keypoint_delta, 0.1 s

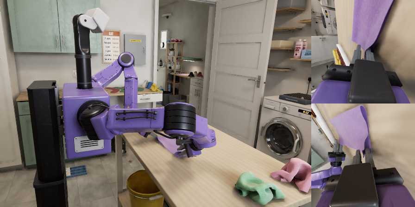R 139 488 972, -39 64 66, 25 77 -59, 15. L 26 488 1184, 73 57 37, -51 82 -26, 16. Base. Camera 1357, 1 24 97, 100 -2 0

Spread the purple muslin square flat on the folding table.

R499494506497492506503509493 L504493502494510498505494503 B500500500
